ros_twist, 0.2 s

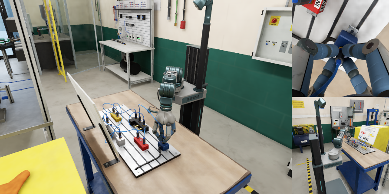R 574 555 80, 14 14 -98, -96 26 -10, 16, tips 0 -17 156, 17 0 157, 0 18 157, -18 0 157. Base. Camera 1053 1200 706, -45 -78 -43, -87 50 -1

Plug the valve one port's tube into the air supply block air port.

twist: {linear: {x: -0.004, y: 0.001, z: 0.006}, angular: {x: 0.14, y: -0.15, z: 0.00}}
gripper: {position: 0.043}
thumb: {thumb_x: 0.000, thumb_y: -0.039, thumb_z: 0.003}
index: {index_x: 0.031, index_y: 0.000, index_z: 0.000}
middle: {middle_x: 0.000, middle_y: 0.025, middle_z: 0.000}
ring: {ring_x: -0.029, ring_y: 0.000, ring_z: 0.000}
cmd_vel: {linear: {x: 0.000, y: 0.000}, angular: {z: 0.00}}
